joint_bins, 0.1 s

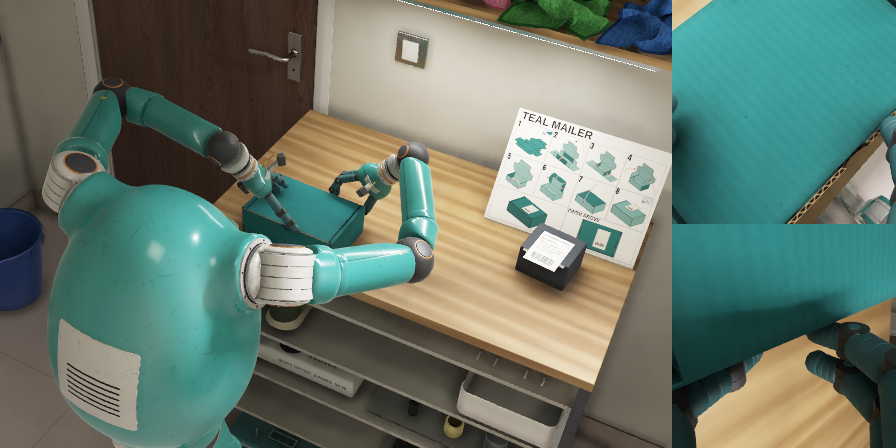R joints 67 41 -36 68 100 -84 -57, 554 -99 935, -10 67 -74, 7 74 67, 26, tips 0 -22 146, 12 21 147, -12 21 147. L joints 89 49 -73 129 -126 67 -32, 420 -23 976, 44 -43 -79, -73 -68 -3, 126, tips 0 71 147, 12 -73 147, -12 -77 145. Torso joints 473. Base. Camera -965 -802 2261, 69 33 -64, 47 -88 6

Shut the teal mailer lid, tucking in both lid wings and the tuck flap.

132 129 129 122 130 124 125 53 128 128 128 128 128 128 128 128 128 127 128 127 128 126 127 128 234 128 128 128 128 128 128 128 128 128 128 128 128 128
